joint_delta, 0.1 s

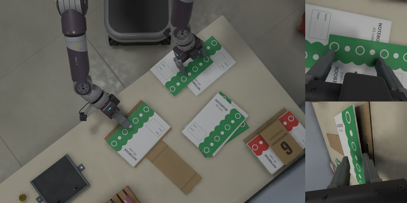R joints -2 74 0 52 -101 -36 -16, 743 -38 35, 57 59 -57, -39 -41 -82, 30. L joints -4 34 14 107 104 -19 -66, 515 226 23, 35 28 -89, 63 -78 0, 94. Torso joints 667. Base. Camera 812 63 1362, -11 0 -99, 2 100 0

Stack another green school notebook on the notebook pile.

R509462506549453504528513 L441515486498549480505500 B500500500
